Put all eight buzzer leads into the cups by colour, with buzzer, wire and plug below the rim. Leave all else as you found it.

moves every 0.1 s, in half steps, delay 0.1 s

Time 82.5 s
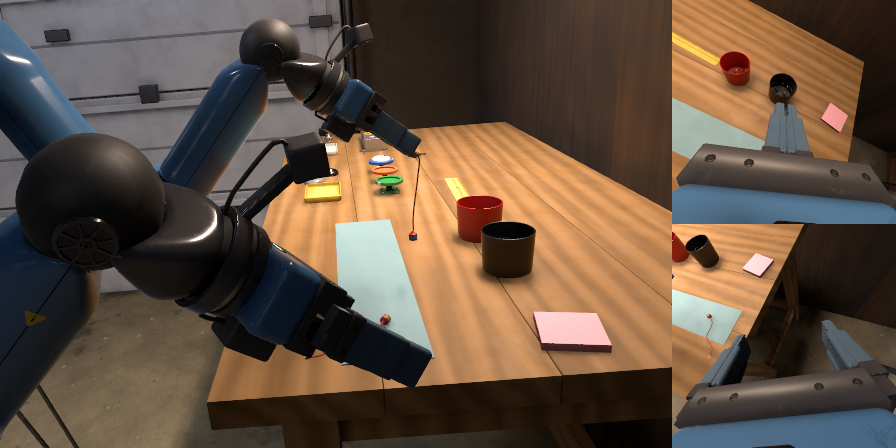C519 R505558348567564538549500413094e404570335 L528542449576561521532492406003e425558442

L561500583499484496500
L562498581499486496500
L560498581499486496500
L558500579499486496500
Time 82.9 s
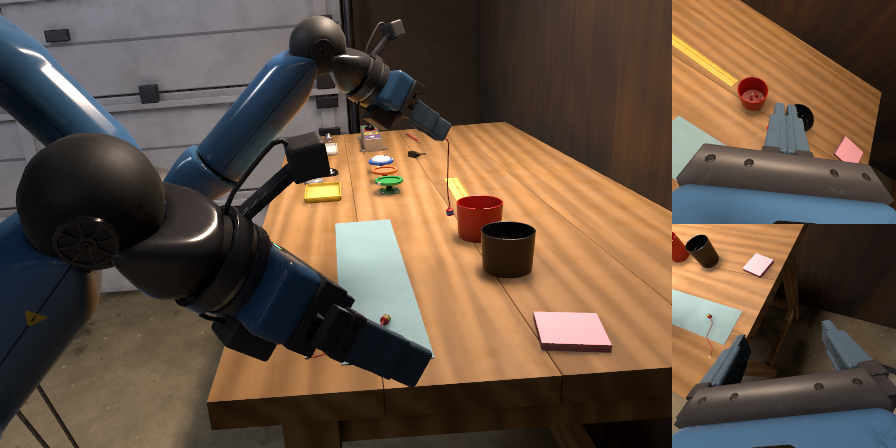C519 R505558348567564538549500413094e404570335 L542541467575560528542490410003e435552448

L553500572499488494500
L547500564501490494500
L537498550
L527498538500496498500
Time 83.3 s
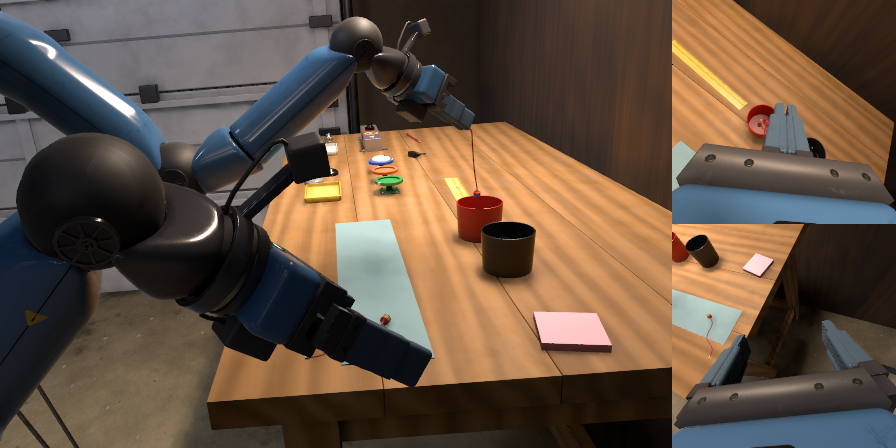C519 R505558348567564538549500413094e404570335 L554542483574558535550488414003e441545453

L518500524500496500500
L511500514
hold
hold
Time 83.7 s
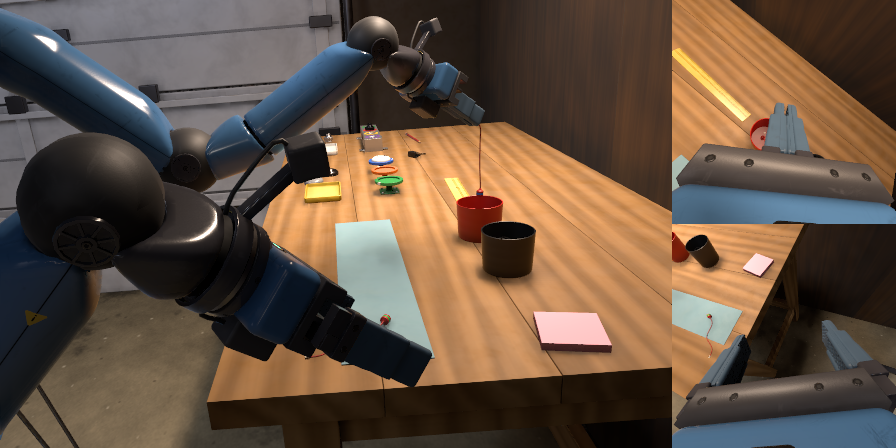C519 R505558348567564538549500413094e404570335 L558541488573558536551488415003e444543455

hold
L500500500
hold
hold
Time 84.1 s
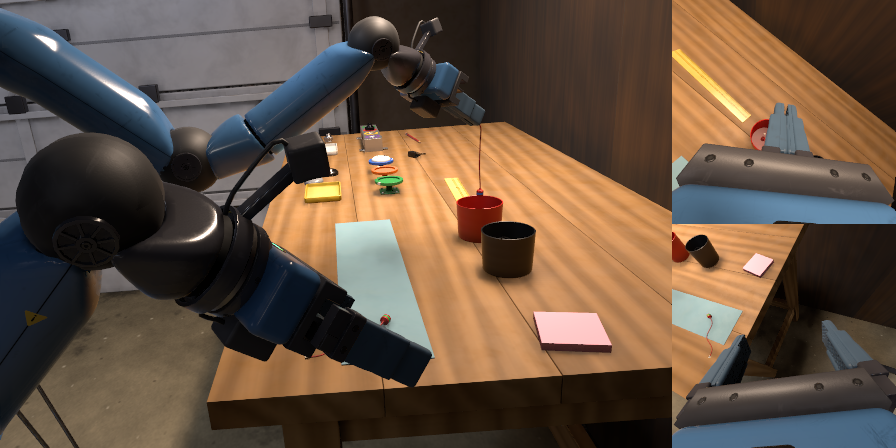C519 R505558348567564538549500413094e404570335 L558542488573557536551488415003e444543455

hold
hold
hold
hold
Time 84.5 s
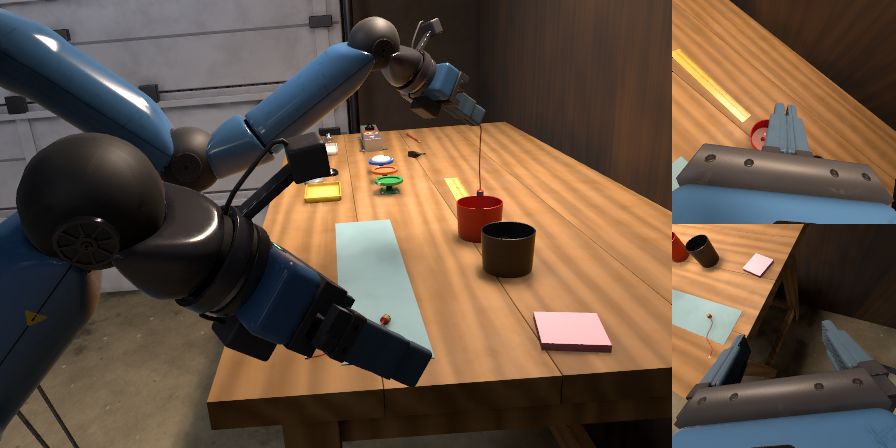C519 R505558348567564538549500413094e404570335 L558542488573557536551488415003e444543455

hold
hold
hold
hold
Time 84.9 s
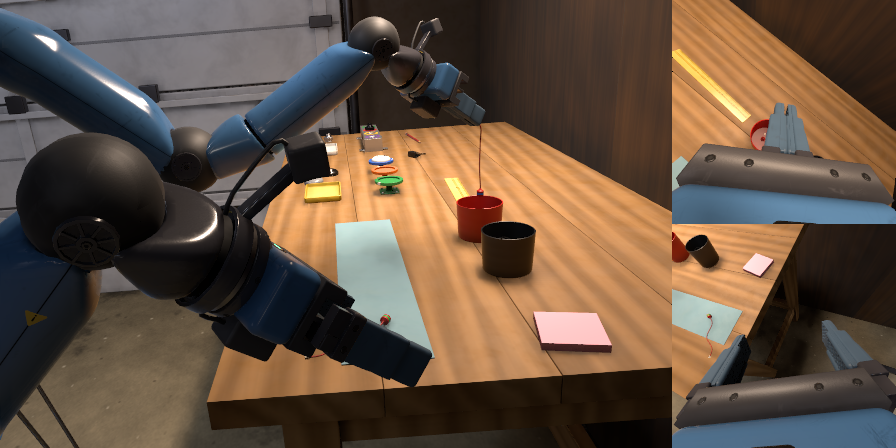C519 R505558348567564538549500413094e404570335 L558542488573557536551488415003e444543455

L495528495500500508500
L491560492503500517500
L493586493504500523500
L497602495503500527500
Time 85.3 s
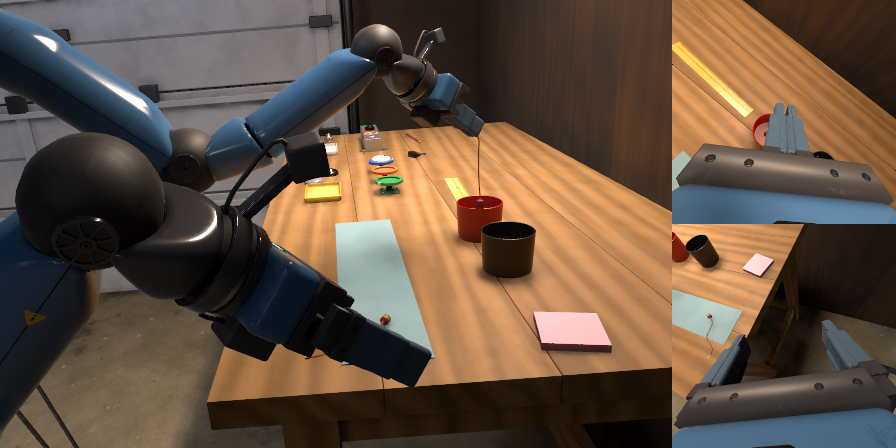C519 R505558348567564538549500413094e404570335 L557550487568563537552494415003e443543454

L509604506495500527500
L521600516487500524500
L521594518488500520500
L516584511488500518500
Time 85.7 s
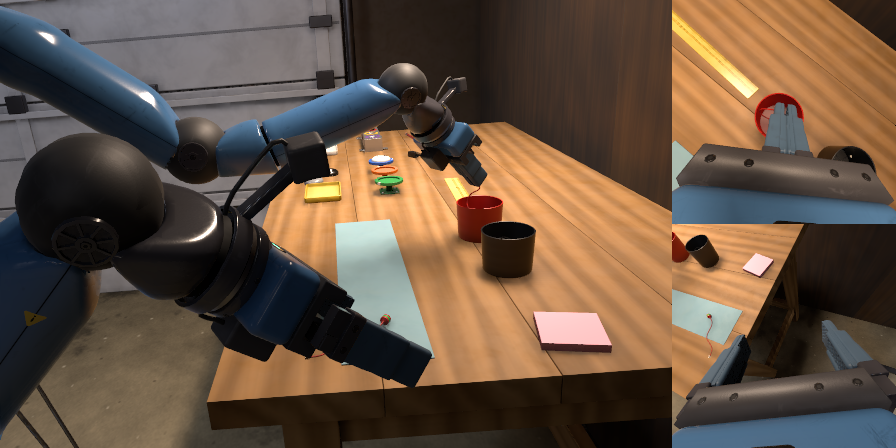C519 R505558348567564538549500413094e404570335 L560573488554577534553500415003e450535456

L509560506491500513500
L504536503495500507510
L500518502
hold
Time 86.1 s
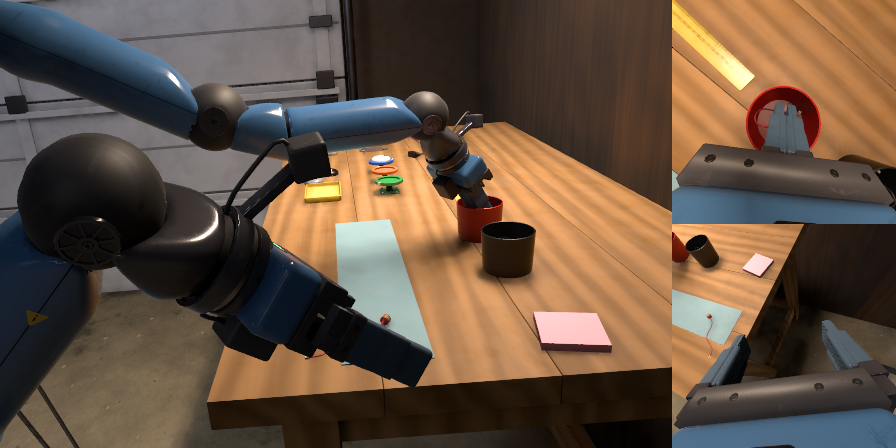C519 R505558348567564538549500413094e404570335 L561586490548583530553500415003e455527458

L500500500
hold
hold
hold
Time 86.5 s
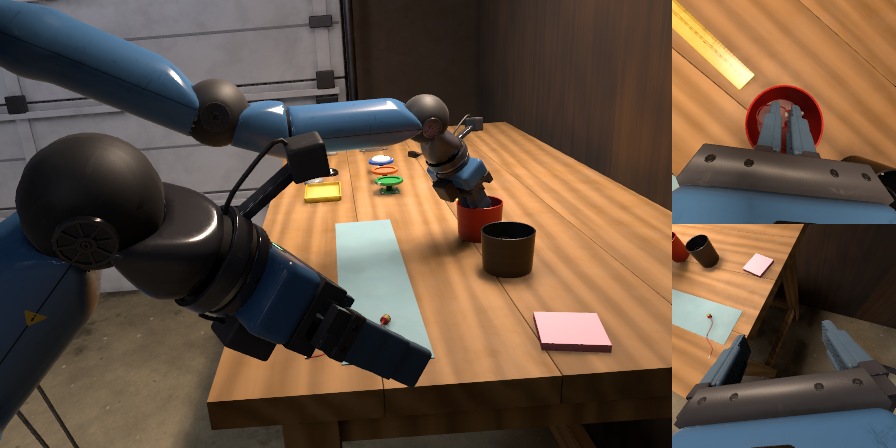C519 R505558348567564538549500413094e404570335 L561586490548583529553500415013e455527458

hold
hold
L496470497503500493500
L489440492509500485500
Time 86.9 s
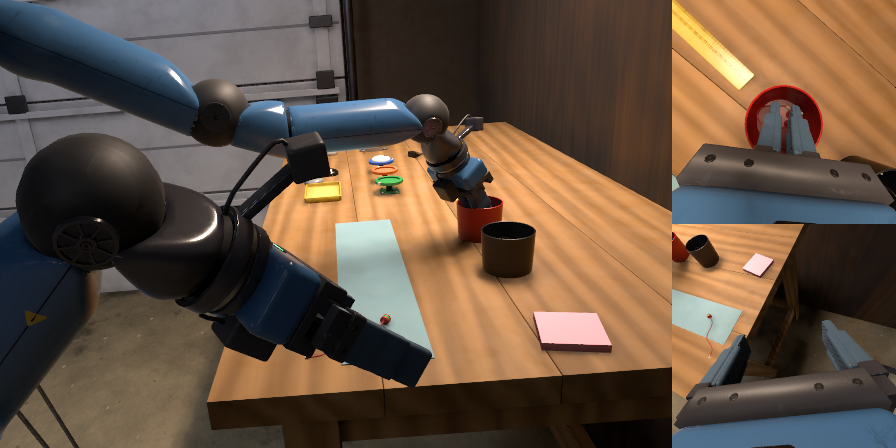C519 R505558348567564538549500413094e404570335 L561585490548582530553500415013e454530458

L476434477511502484500
L464436464511504484504
L450460445507508487500
L439492427503512494507
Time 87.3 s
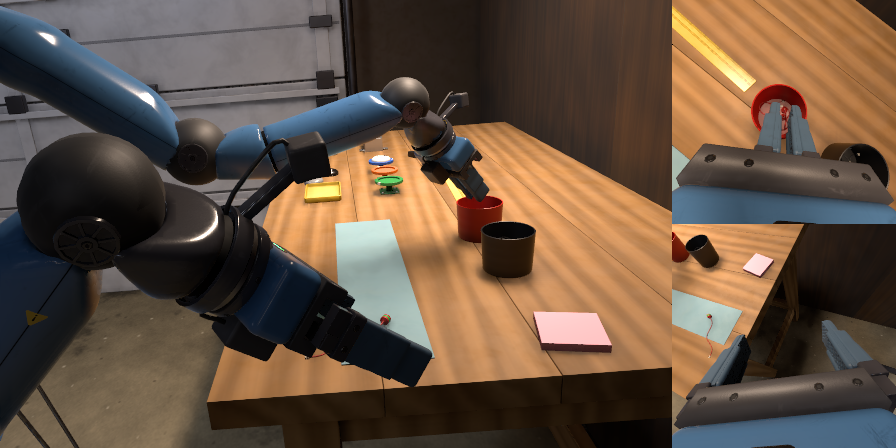C519 R505558348567564538549500413094e404570335 L555571483559573534550500414013e441546452

L433510418502514498500
L431512415500514498503
L429512413500514498500
L429512413500514498503
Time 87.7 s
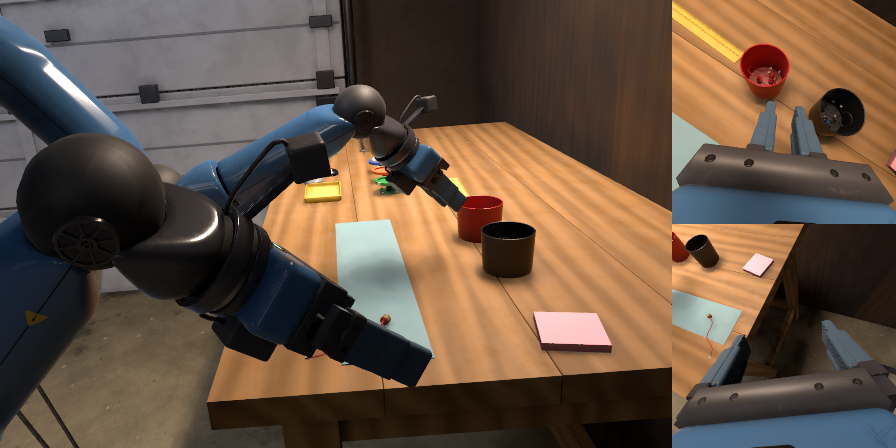C519 R505558348567564538549500413094e404570335 L540572466564571528541499409023e425558446

L429514415500514500500
L431514415500516500500
L429514413500516498500
L429512413500514498505
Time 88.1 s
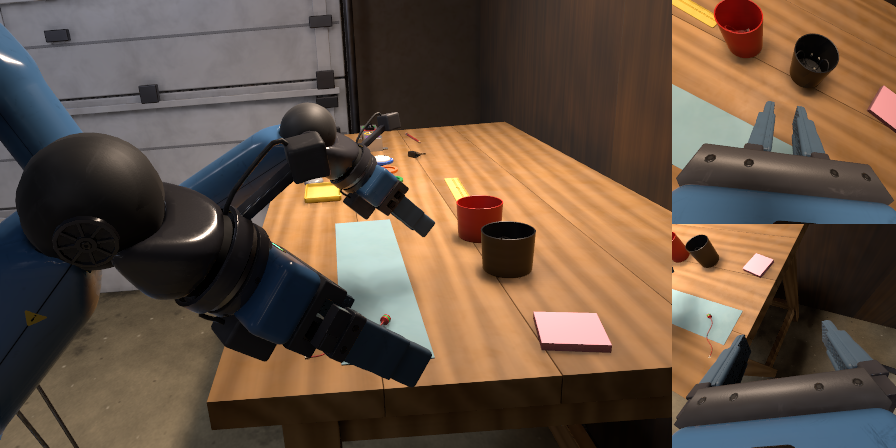C519 R505558348567564538549500413094e404570335 L525575447568570521530499405026e410566441

L429512413500514498500
L429512413500514498503
L431514415500514500500
L431514415500516500503
